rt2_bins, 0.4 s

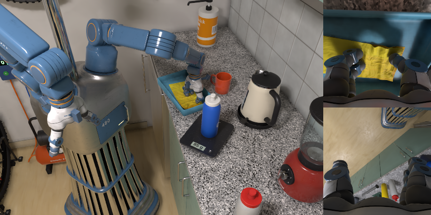R 359 -300 1263, 0 0 -100, 0 100 0, 115, tips 0 -72 116, 15 70 117, -15 70 117. L 371 383 927, 0 0 -100, 90 -44 0, 48, tips 0 35 116, 15 -36 117, -15 -36 117. Camera 878 -595 1826, -44 61 -66, 83 56 -3

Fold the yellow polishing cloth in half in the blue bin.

0 128 128 128 128 128 128 0 128 128 128 128 128 128 128 128 128 129 127 131 128 128 128 97 128 133 127 128 125 128 128 124 128
